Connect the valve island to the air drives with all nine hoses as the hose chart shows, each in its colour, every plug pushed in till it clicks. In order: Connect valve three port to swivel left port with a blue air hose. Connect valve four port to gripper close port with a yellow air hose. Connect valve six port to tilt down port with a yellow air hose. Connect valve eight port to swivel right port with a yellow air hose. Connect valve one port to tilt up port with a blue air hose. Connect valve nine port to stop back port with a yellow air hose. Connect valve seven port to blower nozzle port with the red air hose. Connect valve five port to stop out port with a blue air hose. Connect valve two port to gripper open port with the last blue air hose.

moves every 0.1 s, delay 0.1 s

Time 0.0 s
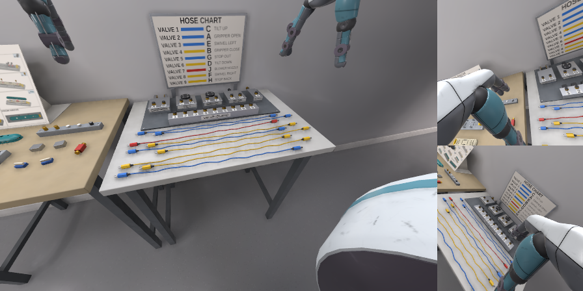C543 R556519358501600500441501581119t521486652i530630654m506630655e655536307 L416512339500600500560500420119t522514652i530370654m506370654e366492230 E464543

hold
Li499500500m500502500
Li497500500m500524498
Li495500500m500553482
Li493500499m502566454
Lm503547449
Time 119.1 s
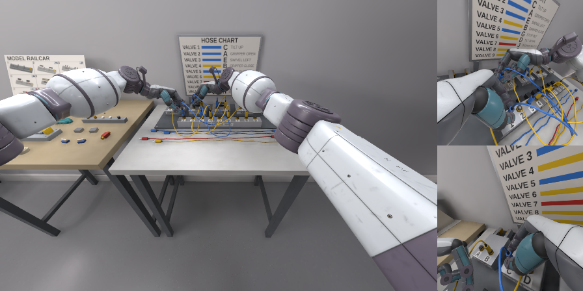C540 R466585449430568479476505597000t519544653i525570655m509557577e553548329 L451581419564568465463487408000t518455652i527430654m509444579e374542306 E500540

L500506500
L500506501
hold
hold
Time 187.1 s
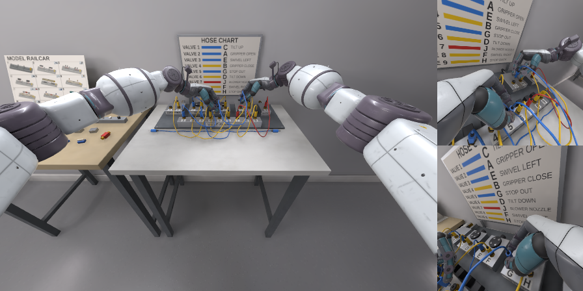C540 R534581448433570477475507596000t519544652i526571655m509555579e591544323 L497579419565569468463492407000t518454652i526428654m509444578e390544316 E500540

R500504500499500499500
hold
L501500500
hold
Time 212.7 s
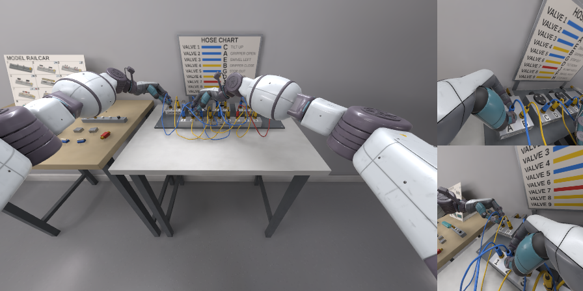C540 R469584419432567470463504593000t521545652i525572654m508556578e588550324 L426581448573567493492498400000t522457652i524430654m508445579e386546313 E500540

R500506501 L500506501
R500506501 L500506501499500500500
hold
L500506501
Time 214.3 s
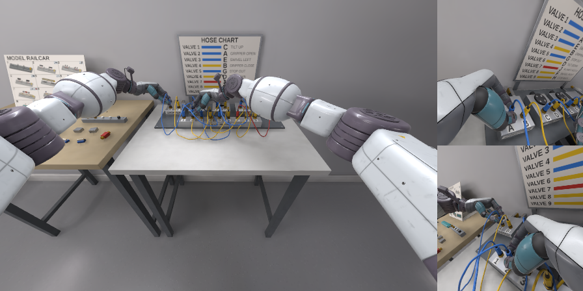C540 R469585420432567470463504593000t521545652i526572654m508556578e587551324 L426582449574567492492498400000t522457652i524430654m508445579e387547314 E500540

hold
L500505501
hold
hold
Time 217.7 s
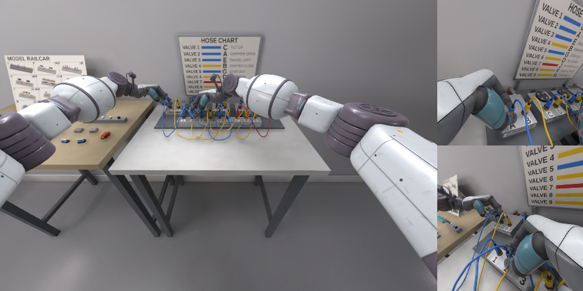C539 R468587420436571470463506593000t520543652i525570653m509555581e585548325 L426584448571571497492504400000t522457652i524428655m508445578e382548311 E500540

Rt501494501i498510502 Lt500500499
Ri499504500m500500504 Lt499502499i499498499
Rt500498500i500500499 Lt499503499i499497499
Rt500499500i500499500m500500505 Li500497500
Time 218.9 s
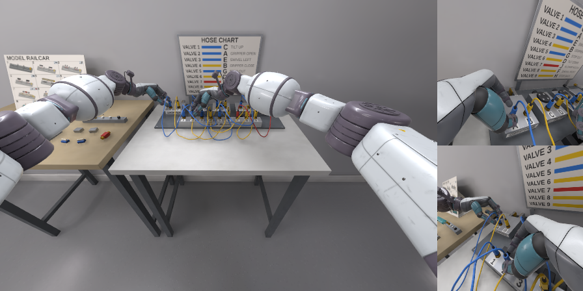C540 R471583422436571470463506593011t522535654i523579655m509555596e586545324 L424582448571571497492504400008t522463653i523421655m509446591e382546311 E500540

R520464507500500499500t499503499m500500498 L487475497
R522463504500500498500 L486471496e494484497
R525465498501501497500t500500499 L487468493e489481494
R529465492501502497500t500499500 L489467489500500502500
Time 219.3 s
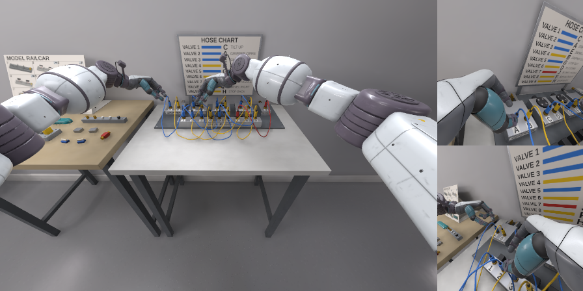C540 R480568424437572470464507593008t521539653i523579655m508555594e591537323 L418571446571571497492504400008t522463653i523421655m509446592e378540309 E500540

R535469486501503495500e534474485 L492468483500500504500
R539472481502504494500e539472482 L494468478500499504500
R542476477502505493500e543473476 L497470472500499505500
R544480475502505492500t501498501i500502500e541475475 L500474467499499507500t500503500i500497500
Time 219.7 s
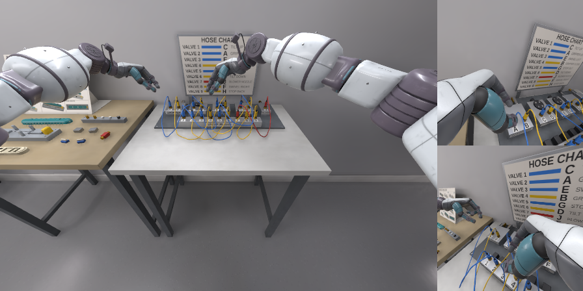C540 R496555417441577476470507595009t521537653i523579655m508555594e608525315 L415557438567575498493504400008t522463653i523421655m509446592e367531300 E500540

R545482474502505492500t500495501i499505500e540477473 L503476463499499508500t499506500i499494500
R546489473502505492500t500492500i499508500 L504484459499499509500t500509500i499491500
R546490474502505492500t500490500i499510500 L504485459500499510500t500511500i499490500
R546492474502505491500t500490500i499510500e535485468 L504488458499499510500t500509500i499491500
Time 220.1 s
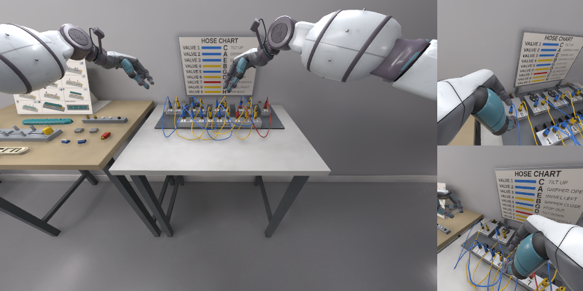C540 R516549407449584484479506598018t521531654i522585655m508555594e626518302 L415549422556583499495502400019t521470653i523414655m509446593e354523286 E500540

R547494474502505491500t500493500e533486467 L505491456499499510500e479484469
R547494473502505491500e531490467 L505493455499499510500e481485470
R547494473502505491500e530492466 L505493455499499510500e484488473
R547493474502505491500e528494466 L505494456498499510500e486491474
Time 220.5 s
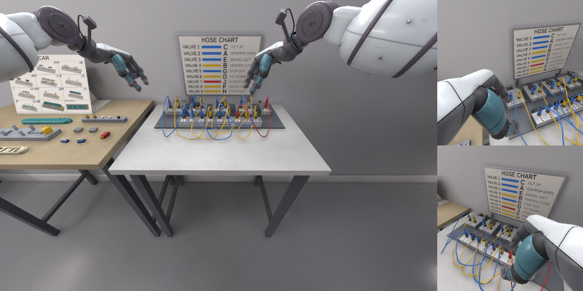C540 R534546396457590491487504599030t521523653i522593655m508555594e637513291 L417545405545589501497502400030t521477653i522407655m509446593e347518275 E500540

R546494475502505491500e525496467 L504495460498499510500
R543496476502505492500e523499468 L504496465499499509500
R536496480502504493500e518501474 L504497471499500507500
R529497484501503494500e513501480 L503498477498500505500
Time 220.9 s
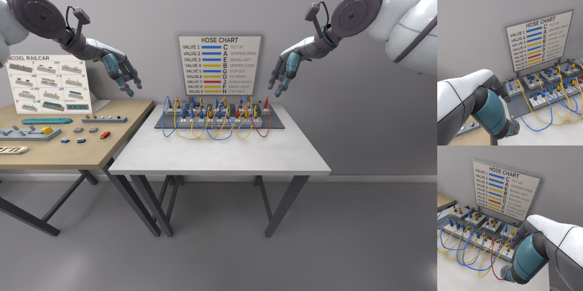C540 R556544384469595499497500600031t521523653i522593655m508555594e651512273 L418543386531595501500501400030t521477653i522407655m509446593e340515263 E500540

R520498489500502496500e508498486 L501498485498500504500
R512499494500502497500e505499491 L500500491499500503500
R505499498
L500500499
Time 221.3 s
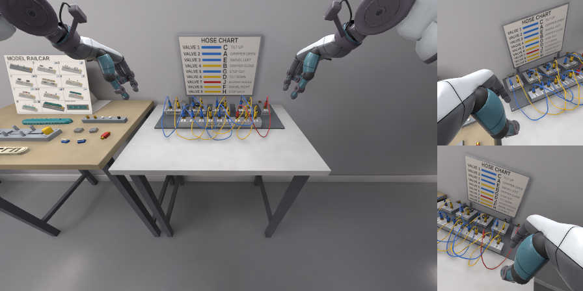C540 R564543380473596501500499600031t521523653i522593655m508555594e653512268 L419543380526597500501500400030t521477653i522407655m509446593e339514261 E500540

R500500500
hold
R500500500
hold
L501500500
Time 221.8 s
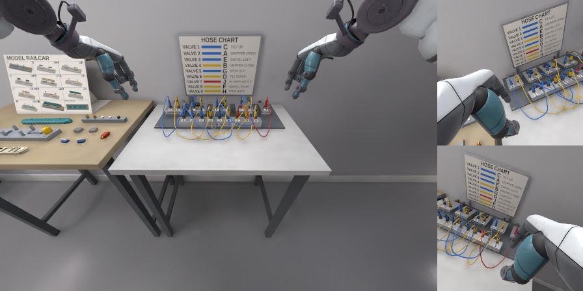C540 R565543380474597501500500600031t521523653i522593655m508555594e653512268 L419542379526597500500500400030t521477653i522407655m509446593e339514261 E500540

R500499501
hold
hold
hold
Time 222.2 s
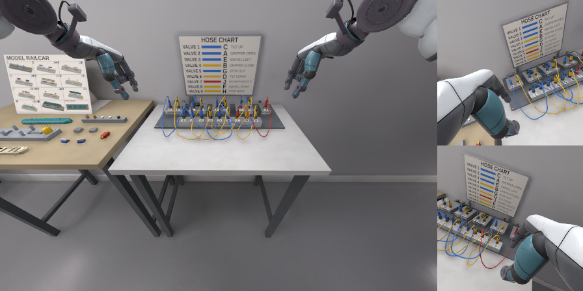C540 R565542380474597500500500600031t521523653i522593655m508555594e653512268 L419542379526597500500500400030t521477653i522407655m509446593e340514261 E500540

hold
hold
hold
hold
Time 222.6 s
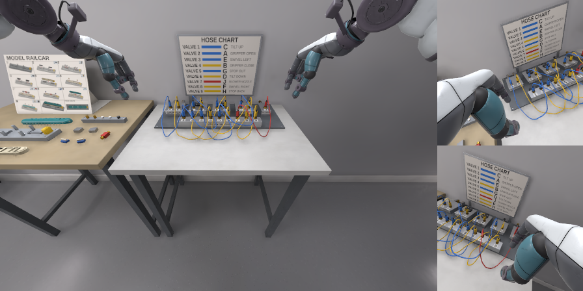C540 R565542380474597500500500600031t521523653i522593655m508555594e653512268 L419542379526597500500500400030t521477653i522407655m509446593e340514261 E500540

hold
hold
hold
hold
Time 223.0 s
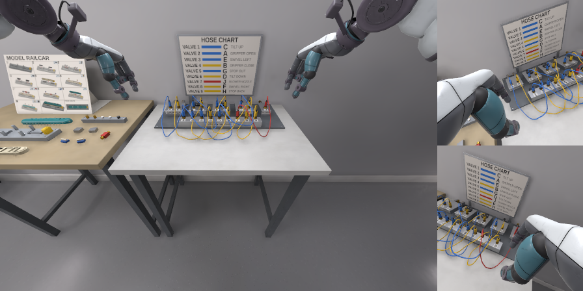C540 R565542380474597500500500600031t521523653i522593655m508555594e653512268 L419542379526597500500500400030t521477653i522407655m509446593e340514261 E500540

done
